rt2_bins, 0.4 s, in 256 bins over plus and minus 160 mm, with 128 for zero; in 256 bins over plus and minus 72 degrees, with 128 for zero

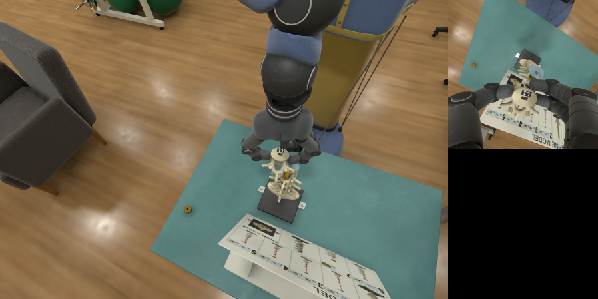R 671 118 349, 0 3 -100, -57 82 2, 29, tips 0 -27 158, 15 19 157, -15 29 161. Base. Camera 927 216 871, -34 -36 -87, -57 81 -11

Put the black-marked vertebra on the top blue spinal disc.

0 113 145 122 128 128 109 232 128 128 128 128 128 128 128 128 128 128 128 128
